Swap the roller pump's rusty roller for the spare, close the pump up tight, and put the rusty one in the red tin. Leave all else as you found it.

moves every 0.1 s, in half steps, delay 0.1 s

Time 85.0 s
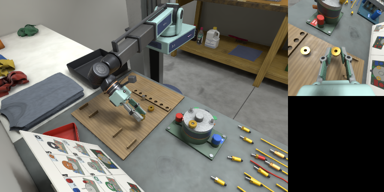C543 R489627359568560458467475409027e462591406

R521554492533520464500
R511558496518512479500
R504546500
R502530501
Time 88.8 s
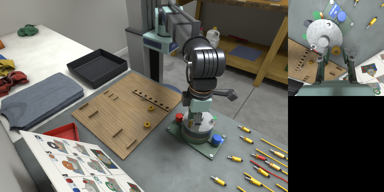C543 R534615339500600500499500400040e535562364

R500502500
R500500500500500500479
hold
R500500500
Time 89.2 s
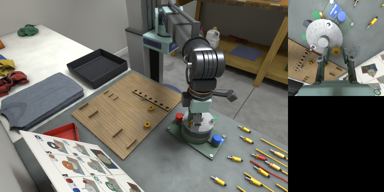C543 R534615339500600500499500400035e535562364

hold
hold
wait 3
R500500500500456500500
R500500500500410500500
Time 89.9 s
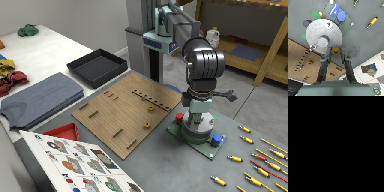C543 R534615339500600500499500400026e535562364

R500500500500372500500
R500500500500360500500
R500500500500358500500
R500500500500358500500
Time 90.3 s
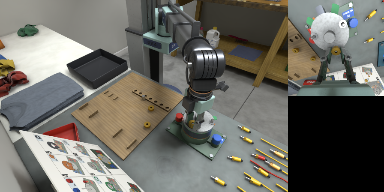C543 R534615339500600500555500417026e535562364

R500500500502358501500
R500500500502358501500
R500500500502358501500
R499500502502358501500
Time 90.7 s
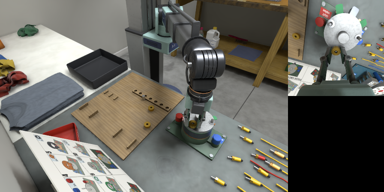C543 R534615339500600500599500483026e535562364

R499500502500358500500
R499500502500356500500
R499500502500356500500
R500500500502358501500
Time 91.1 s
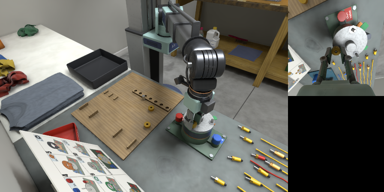C543 R534615339500600500573500569026e535562364

R500500500502358501500
R500500500502358501500
R500500500503358499500
R500500500503358499500
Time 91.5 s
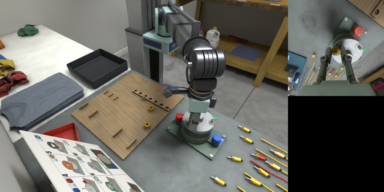C543 R534615339499600500510500600026e535562364

R500500500502358501500
R500500500500356500500
R500500500500356500500
R500500500500364500510
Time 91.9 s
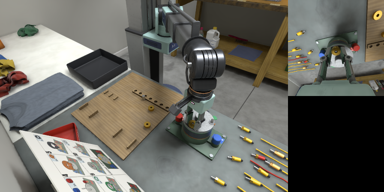C543 R534615339500600500434500575026e535562364

R500500500500404500508
R500500500500448500500
hold
hold
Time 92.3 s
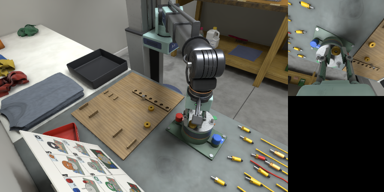C543 R534615339500600500403500523037e535562364

R500498500
R500494500500508500500
R500492500500546500500
R500492500500590500500
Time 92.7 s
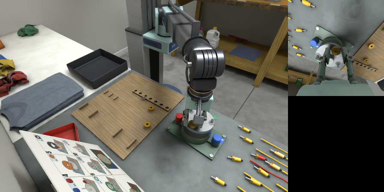C543 R534615339500600500402500522035e535562364

R500494500500622500500
R500494500500636500500
R500494500500640500500
R500494500500642500500
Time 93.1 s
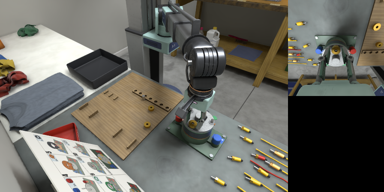C543 R534614339500600500431500572035e534561364

R500494500500642500500
R500496500500644500500
R500496500500644500500
R500498500500642500500
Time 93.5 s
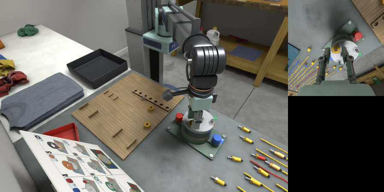C543 R534613339500600500505500600035e534560364

R500500500500642500500
R500500500500642500500
R500500500500642500500
R500500500500642500500
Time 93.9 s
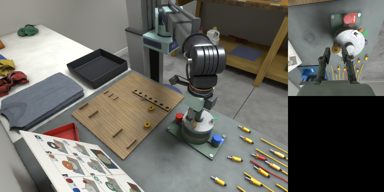C543 R534613339500600500577500564035e534560364

R500500500500642500500
R500500500500642500500
R500500500500642500500
R500500500500642500500
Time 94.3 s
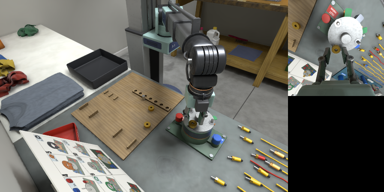C543 R534613339500600500599500487035e534560364

R500500500500642500500
R500500500500642500500
R500500500500642500500
R500502500500636500500
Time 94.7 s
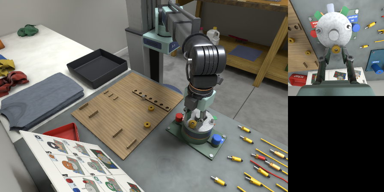C543 R534613339500600500558500419035e534560364

R500510500500598500500
R500520500
R500520500
R500512500500504500500
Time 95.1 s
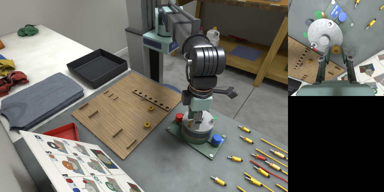C543 R534614339500600500501500400035e534561364

hold
R500500500500500500484
hold
hold
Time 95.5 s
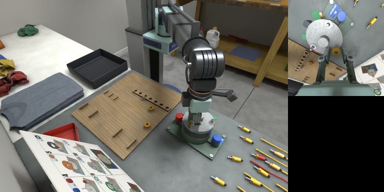C543 R534615339500600500499500400033e534562364

hold
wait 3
R500500500500500500490
hold
hold
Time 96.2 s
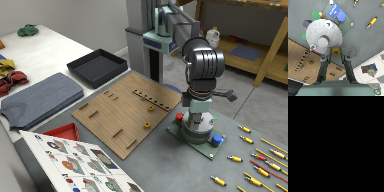C543 R534615339500600500499500400026e534562364

hold
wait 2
R500500500500454500500
R500500500500408500500
R500500500500372500500
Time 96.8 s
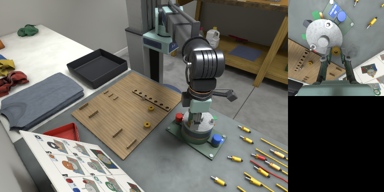C543 R534615339500600500503500400026e534562364

R500500500500362500500
R500500500500360500500
R500500500500358500500
R500500500500358500500
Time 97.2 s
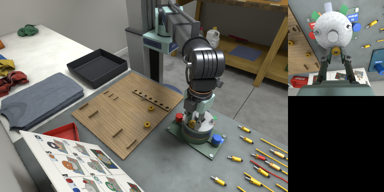C543 R534615339500600500571500429026e534562364

R500500500500358500500
R500500500500358500500
R500500500500358500500
R500500500502356501500
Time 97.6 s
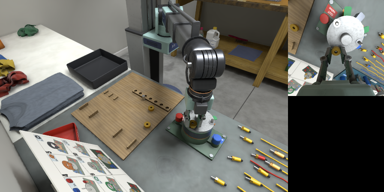C543 R534615339500600500600500504026e534562364

R500500500502356501500
R500500500502356501500
R500500500500358500500
R500500500501358498500
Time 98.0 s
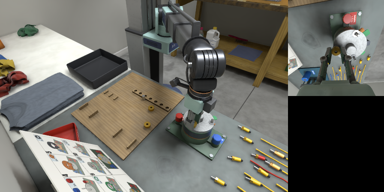C543 R534615339499600500565500576026e535562364

R500500500501358498500
R500500500501358498500
R500500500500358500500
R500500500500358500500
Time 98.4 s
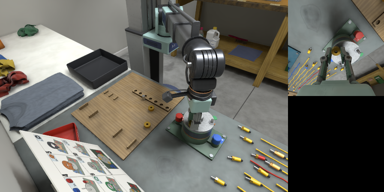C543 R534615339500600500489500599026e534562364

R500500500500358500500
R500500500500358500500
R500500500500364500510
R500500500500402500509
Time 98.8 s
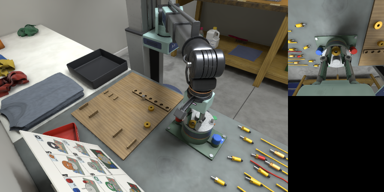C543 R534615339500600500420500560026e534562364

hold
hold
hold
hold
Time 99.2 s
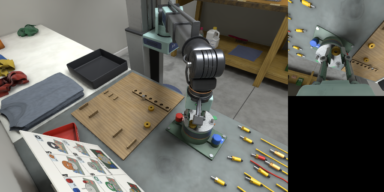C543 R534615339500600500402500521026e534562364

hold
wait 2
R500498500
R500494500500506500500
R500494500500544500500
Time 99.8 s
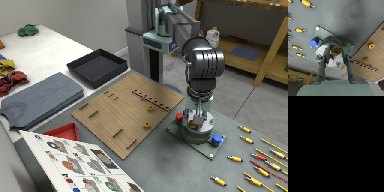C543 R534615339500600500402500521035e534562364

R500494500500588500500
R500494500500624500500
R500494500500638500500
R500494500500642500500
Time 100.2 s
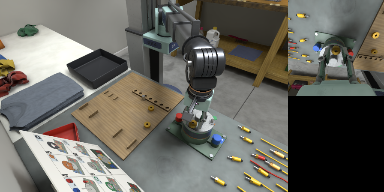C543 R534614339500600500418500557035e534561364

R500494500500642500500
R500494500500642500500
R500494500500642500500
R500496500500642500500
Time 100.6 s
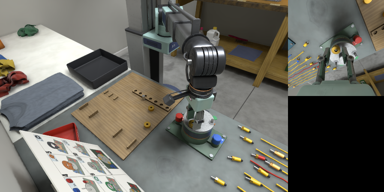C543 R534613339500600500485500599035e534560364

R500498500500642500500
R500500500500642500500
R500500500500642500500
R500500500500642500500
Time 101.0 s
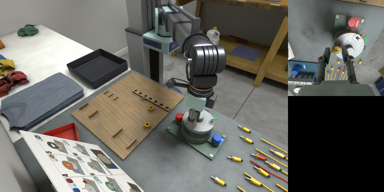C543 R534613339500600500570500571035e534560364

R500500500500642500500
R500500500500642500500
R500500500500642500500
R500500500500642500500
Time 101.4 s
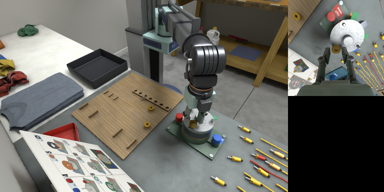C543 R534613339500600500600500508035e534560364

R500500500500642500500
R500500500500642500500
R500500500500642500500
R500500500500642500500
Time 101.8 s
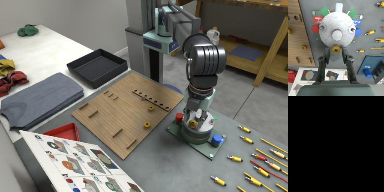C543 R534613339500600500574500432035e535560364

R500502500500636500500
R500510500500598500500
R500520500
R500518500500518500500
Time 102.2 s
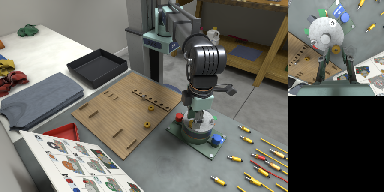C543 R534613339500600500507500400035e534560364

R500512500
hold
R500502500500500500483
hold
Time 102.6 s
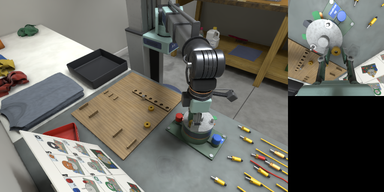C543 R534615339500600500499500400035e534562364

hold
hold
hold
hold
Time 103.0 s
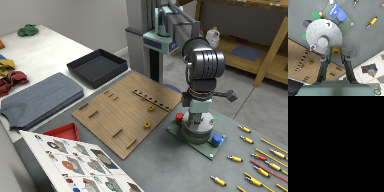C543 R534615339500600500499500400026e534562364

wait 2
R500500500500454500500
R500500500500408500500
R500500500500372500500
R500500500500362500490
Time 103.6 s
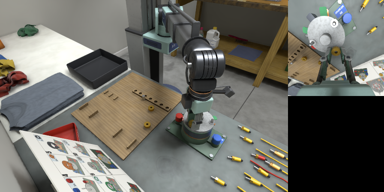C543 R534615339500600500528500404026e534562364

R500500500500360500500
R500500500500358500500
R500500500500358500500
R500500500500358500500
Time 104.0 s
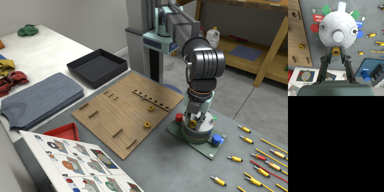C543 R534615339500600500589500454026e535562364

R500500500502358501500
R499500502502358501500
R499500502502356501500
R499500502500356500500
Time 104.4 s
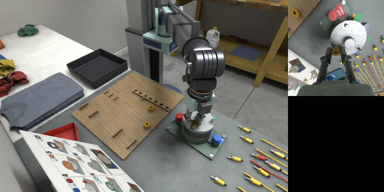C543 R534615339500600500594500534026e535562364

R499500502500358500500
R500500500502358501500
R500500500502358501500
R500500500502358501500
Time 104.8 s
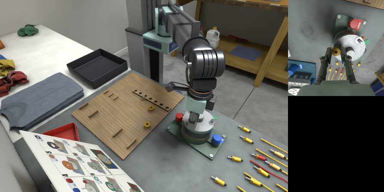C543 R534615339500600500539500592026e535562364

R500498500500358500500
R499498502501358498500
R500498500503356499500
R500498500502356501500
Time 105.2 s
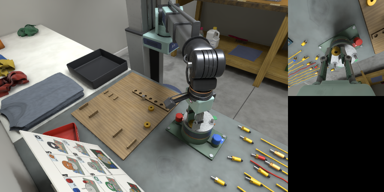C543 R534615339500600500460500592026e535562364

R500498500502358501500
R500498500500366500510
R500500500500404500509
R500500500500446500500
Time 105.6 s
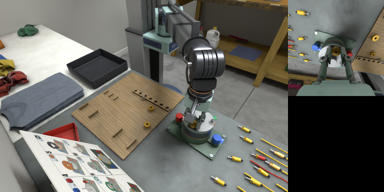C543 R534615339500600500406500535026e535562364

R500500500
R500500500
R500496500
R500494500500508500500
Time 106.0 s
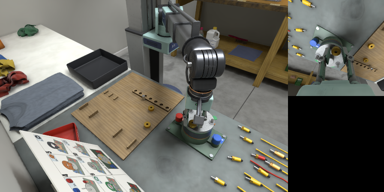C543 R534615339500600500402500520035e535562364

R500494500500546500500
R500494500500590500500
R500494500500624500500
R500494500500638500500
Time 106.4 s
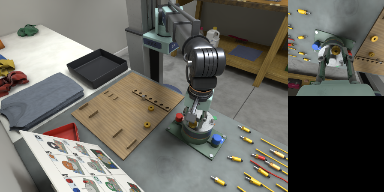C543 R534614339500600500413500549035e535561364

R500494500500642500500
R500494500500642500500
R500494500500642500500
R500494500500642500500
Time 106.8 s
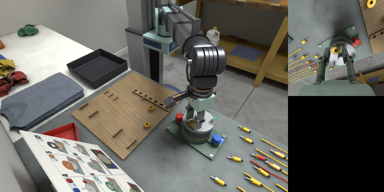C543 R534613339500600500475500597035e534560364

R500496500500642500500
R500498500500642500500
R500500500500642500500
R500500500500642500500
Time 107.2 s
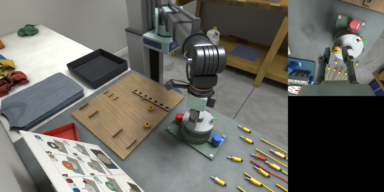C543 R534612339500600500554500584035e534560364

R500500500500642500500
R500500500500642500500
R500500500500642500500
R500500500500642500500
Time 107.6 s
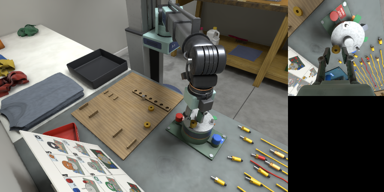C543 R534613339500600500598500518035e534560364

R500500500500642500500
R500500500500642500500
R500500500500642500500
R500500500500644500500
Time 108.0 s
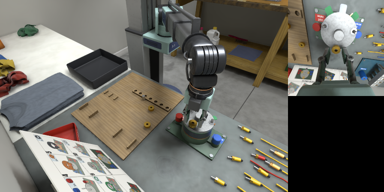C543 R534613339500600500580500440035e534560364

R500500500500644500500
R500502500500636500500
R500510500500596500500
R500518500500552500500
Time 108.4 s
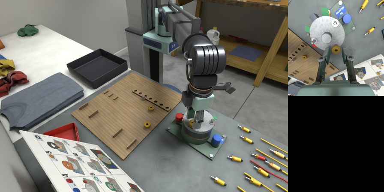C543 R534613339500600500513500401035e534560364

R500518500
hold
hold
R500502500500500500483
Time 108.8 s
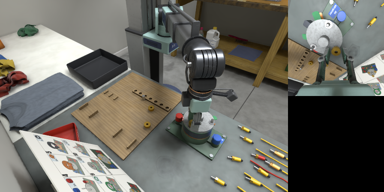C543 R534615339500600500499500400035e534562364

R500500500
hold
hold
hold
hold
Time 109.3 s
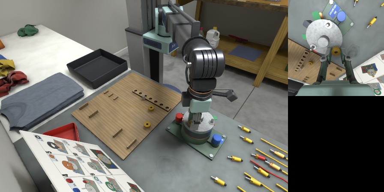C543 R534615339500600500498500400026e534562364

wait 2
R500500500500454500500
R500500500500408500500
R500500500500372500500
R500500500500362500500
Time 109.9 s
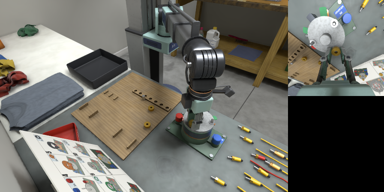C543 R534615339500600500528500404026e534562364

R500500500500358500500
R500500500500358500500
R500500500500358500500
R500500500500358500500
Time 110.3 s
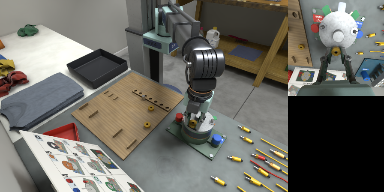C543 R534615339500600500589500454026e534562364

R500500500500358500500
R500500500500356500500
R500500500500356500500
R500500500500358500500
